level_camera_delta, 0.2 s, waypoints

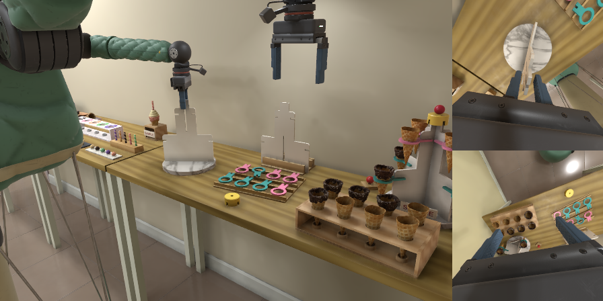R 159 112 810, 0 100 0, -67 0 74, 110. L -183 291 1394, 0 100 0, -14 0 -99, 26. Base. Camera 555, -1 33 94, 100 4 0

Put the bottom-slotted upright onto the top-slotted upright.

R500500500500500500500 L504466500500500500500 B500501500
